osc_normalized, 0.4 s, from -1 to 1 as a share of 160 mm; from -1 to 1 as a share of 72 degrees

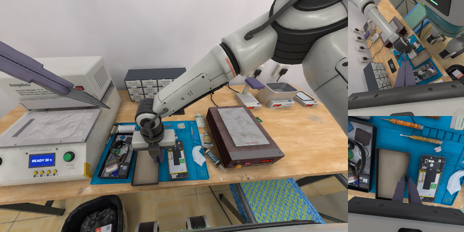R 359 38 25, -1 1 -100, -1 -100 -1, 12. L 351 177 374, 14 -58 -80, -83 37 -42, 0. Base. Head -5 46. Camera 151 -7 487, 69 -6 -72, -9 -100 0

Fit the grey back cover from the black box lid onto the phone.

[0.005, 0.003, 0.324, 0.000, 0.000, 0.000, 0.81, -0.148, 0.220, -0.036, -0.219, -0.197, -0.375, 1.00, 0.000, 0.000, 0.000, 0.000, 0.000]
